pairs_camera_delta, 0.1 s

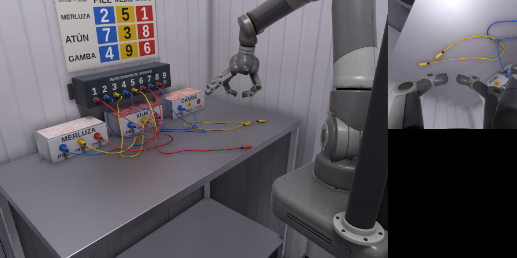R 182 -134 1216, -7 85 52, -99 -13 8, 16, tips 0 -21 158, 30 125 156, 0 19 160, -30 125 157. Base. Camera 475, -2 -92 -39

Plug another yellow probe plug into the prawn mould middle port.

position x=+23 y=+3 z=+8 rotation rx=+0.6 ry=+14.8 rz=+4.6 thumb thumb_x=+0 thumb_y=+0 thumb_z=+0 index index_x=+0 index_y=+1 index_z=+0 middle middle_x=+0 middle_y=+1 middle_z=+0 ring ring_x=+0 ring_y=-1 ring_z=+0 | base forward=+0 left=+0 turn_left=+0.0
